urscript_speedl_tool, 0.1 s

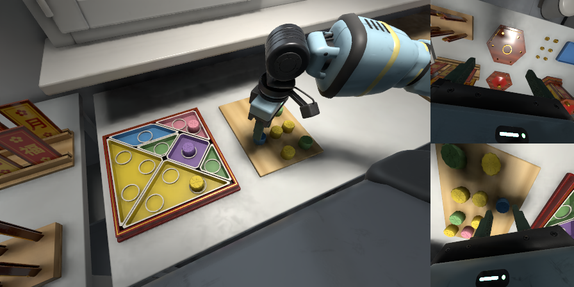R 123 394 323, 0 100 1, -59 1 -81, 43. L -618 147 -51, 0 100 0, -92 0 -39, 110. Base. Head -23 55. Camera 455, 0 82 58, 100 0 0

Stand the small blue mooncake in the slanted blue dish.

speedl(in_tool([0.007, 0.005, 0.050, -0.08, 0.05, -0.01]), a=5) # right
rq_move(156) # right
speedl(in_tool([0.000, 0.000, 0.000, 0.00, 0.00, 0.00]), a=5) # left
rq_move(0) # left
set_base([0.000, 0.000, 0.00])
set_head([0.00, 0.00])
